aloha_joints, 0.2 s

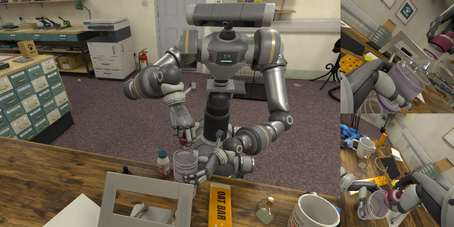R joints 78 42 -45 105 -119 84 -160, 647 -152 261, 0 0 -100, 88 47 0, 29, tips 13 17 104, 21 59 105, 5 60 105, -8 35 47, -18 35 42. L joints 51 13 -56 85 13 -13 109, 650 -150 133, 10 -99 -13, -100 -10 0, 75, tips 13 8 104, 18 -79 106, 3 -78 105, -10 -78 102, -23 -76 91. Torso joints 216. Camera 1120 -116 650, -84 -15 -53, -15 99 -4
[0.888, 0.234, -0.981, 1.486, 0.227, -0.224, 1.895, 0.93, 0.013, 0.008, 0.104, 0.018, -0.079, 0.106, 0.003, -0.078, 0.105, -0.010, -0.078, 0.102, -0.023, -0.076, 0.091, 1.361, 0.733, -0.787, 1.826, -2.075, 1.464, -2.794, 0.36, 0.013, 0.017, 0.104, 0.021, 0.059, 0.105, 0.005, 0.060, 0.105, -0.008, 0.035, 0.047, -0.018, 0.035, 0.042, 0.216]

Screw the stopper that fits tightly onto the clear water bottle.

[0.888, 0.232, -0.981, 1.484, 0.225, -0.222, 1.894, 0.74, 0.008, -0.002, 0.106, 0.017, -0.077, 0.107, 0.003, -0.072, 0.105, -0.010, -0.075, 0.102, -0.023, -0.076, 0.092, 1.353, 0.735, -0.790, 1.828, -2.079, 1.457, -2.794, 0.18, 0.014, 0.030, 0.102, 0.019, 0.053, 0.104, 0.005, 0.054, 0.104, -0.008, 0.035, 0.047, -0.018, 0.034, 0.043, 0.216]
